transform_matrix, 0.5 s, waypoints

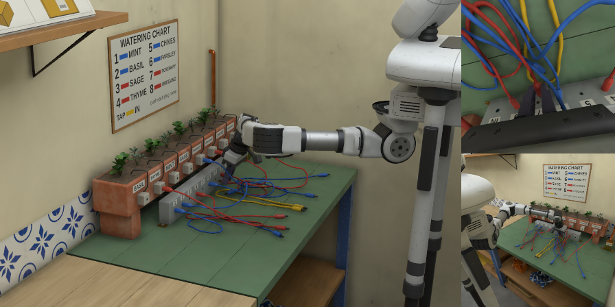R 822 -119 49, 33 1 -94, -1 100 1, 13. Base. Camera -127 1947 928, 39 -86 -33, -91 -41 1
matrix: -0.943 -0.013 0.333 0.822 -0.009 1.000 0.015 -0.119 -0.333 0.011 -0.943 0.049; gripper: 0.013
base: 0.000 0.000 0.000

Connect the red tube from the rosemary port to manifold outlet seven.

matrix: -0.942 -0.014 0.336 0.836 -0.008 1.000 0.017 -0.129 -0.336 0.013 -0.942 0.048; gripper: 0.000
